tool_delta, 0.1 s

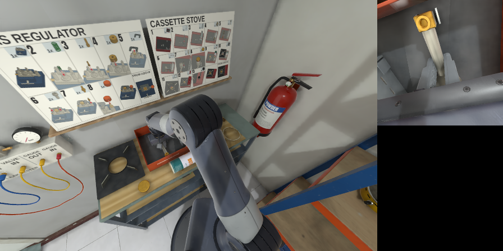R -153 639 403, 0 100 1, -87 1 -49, 15. Base. Camera 1497, 0 75 66, 100 0 0

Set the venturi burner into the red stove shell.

R500500506500500500492
